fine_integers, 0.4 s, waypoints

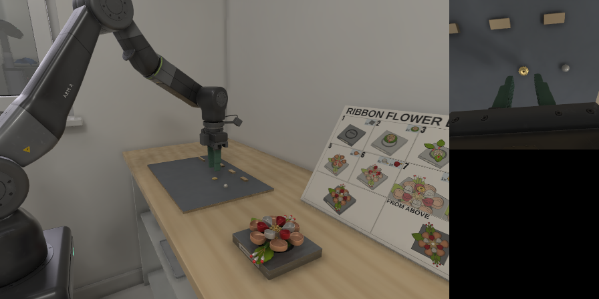R 606 153 59, -1 0 -100, 0 -100 0, 32. Base. Camera 247 -601 346, 45 85 -27, 88 -47 -1
60573,15332,5937,31403,1,-118,3225,0,0,0

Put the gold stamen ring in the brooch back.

60666,15449,2331,31472,-33,11,3225,-4,-14,0
